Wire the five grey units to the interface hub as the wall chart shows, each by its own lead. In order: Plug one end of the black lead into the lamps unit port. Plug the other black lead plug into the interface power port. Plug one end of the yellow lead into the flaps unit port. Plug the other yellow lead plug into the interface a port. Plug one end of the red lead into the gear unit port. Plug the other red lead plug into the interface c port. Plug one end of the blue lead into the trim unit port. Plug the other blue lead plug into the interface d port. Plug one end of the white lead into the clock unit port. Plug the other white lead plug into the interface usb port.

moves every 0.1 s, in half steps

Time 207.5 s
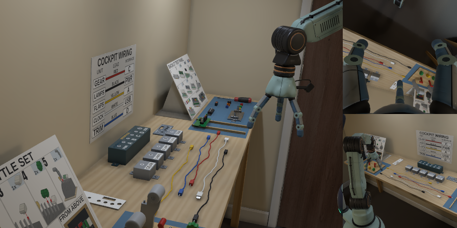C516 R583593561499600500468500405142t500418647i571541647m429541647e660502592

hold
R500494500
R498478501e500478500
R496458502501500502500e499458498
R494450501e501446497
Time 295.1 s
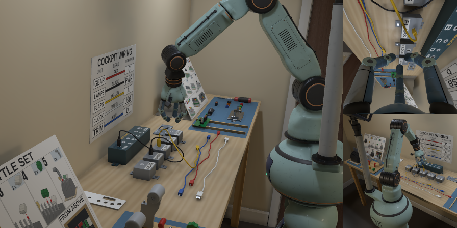C516 R510618646507594534423483562023t500481647i517510647m483509647e573504625

R519500505505466485500
R519500505505466485500
R519500505504466483500
R517500506504466483500
R520502507504466483500
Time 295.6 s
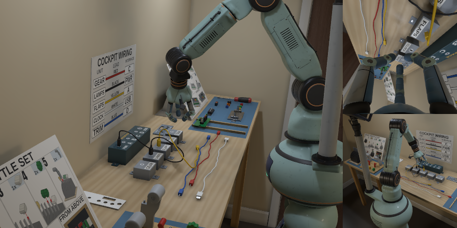C516 R515618647508592539407493537023t500481647i517510647m483509647e575502624

R520502507504468483500
R520502507504468483500
R517502506505468481500
R517502506505468481500
R517504506503468481500
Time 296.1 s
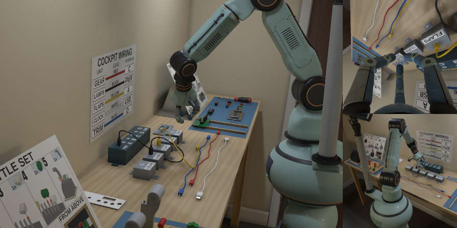C516 R520619649510588546401508506023t500481647i517510647m483509647e576502623

R517504506503466481500
R519506505504468479500
R517506506504468479500
R515508505503468480500
R515510505503468480500
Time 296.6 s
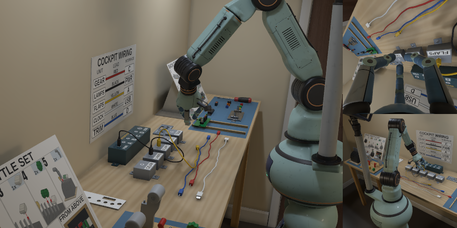C516 R525620651511584553408529474023t500481647i517510647m483509647e576502622

R516512507504470479500
R517514506504470477500
R515514505504470477500
R514516503504470477500
R514518503503470475500
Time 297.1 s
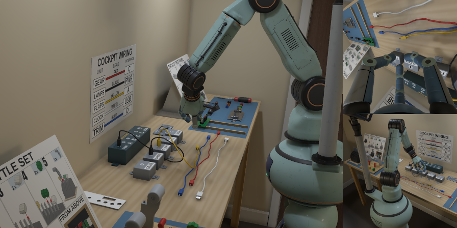C516 R529623653512580558424546453023t500481647i517510647m483509647e573504621

R512522504503472475500
R510524504503472475500
R510526504503470475500
R510528504503472475500
R510534503503472475500
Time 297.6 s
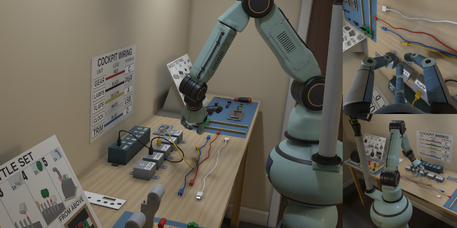C516 R532629654514576564452562437023t500481647i517510647m483509647e567508619

R507534501501472476500
R507532501501476476500
R507528501501480480500
R504520500501486487500
R503512501501492493500
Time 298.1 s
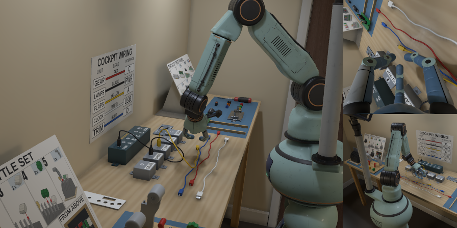C516 R534638655515571568482570431023t500481647i517510647m483509647e561514617

R500506500500496496500
R500504500
hold
hold
hold
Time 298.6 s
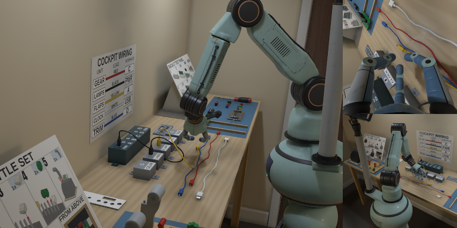C516 R534639655515571569485571431023t500481647i517510647m483509647e560515617

R506518519500490500500
R511538539500480500500
R512546547500476500500
R511544545500478500500
R508538536500484500500
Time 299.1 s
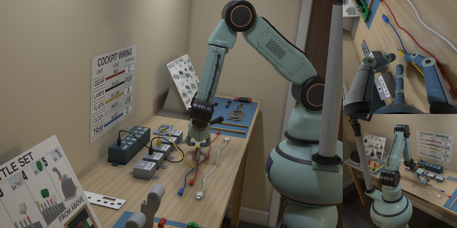C516 R537649665504571571497571429023t500481647i517510647m483509647e556519622

R506532526
R501526514
R501522508501498502500
R499512503
hold
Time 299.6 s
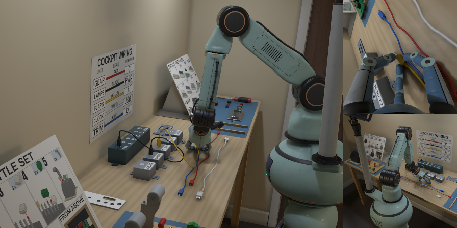C516 R537654667502571571498571429021t500481647i516508646m483508646e552524624

Rm500502500
hold
Rm500503501
Ri500503501
Rm500504501
Ri501504501
Rt500495500i492497500m508497500
Ri485493493m515493493
Ri486494493m513494493
Ri490497494m511497494
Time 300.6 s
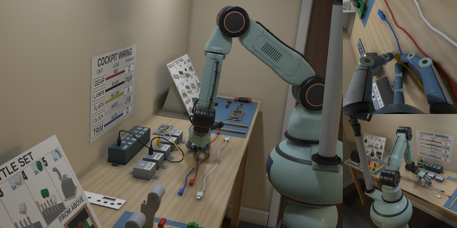C516 R537654668502571571498571429017t500476647i512503645m488503645e552525624

Ri491501496m510501496
hold
hold
hold
hold
hold
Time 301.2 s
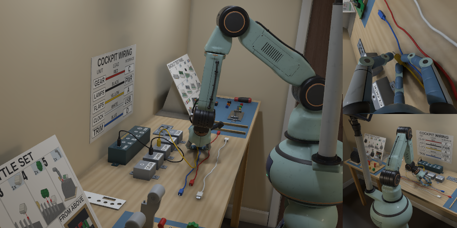C516 R537654668502571571498571429017t500476647i512504645m488504645e552525624

R500470500498500501500
R497438499494500500500
R492412497488502503500
R485400495482502503500
R478394494478502504500
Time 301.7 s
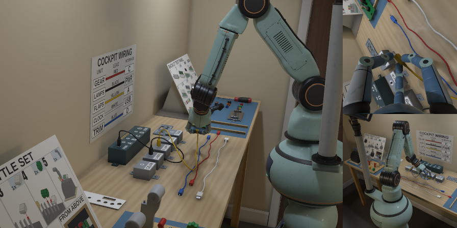C516 R535637667501576565496564424018t500476647i513505645m488505645e567508626

R473396491474502506500
R462402487470502506500
R455408484466502507500
R445428481464504506500
R437442478462504507500
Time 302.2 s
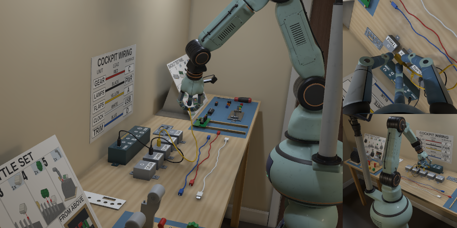C516 R523611662496593538490537408018t500476647i513505645m488505645e589494629

R432462475462502507500
R428474475462502507500
R425486474462504507500
R422494473462504507500
R422500471462504507500
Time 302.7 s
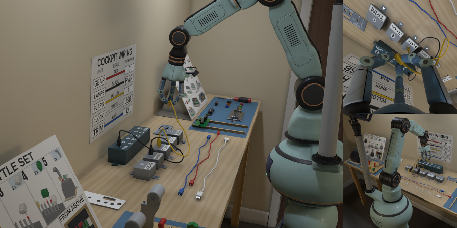C516 R503605654491600504486503401018t500476647i513505645m488505645e583498633

R422502471459504506500
R424506472461502505500
R424508472461502505500
R427512473459504506500
R433514477461504505500
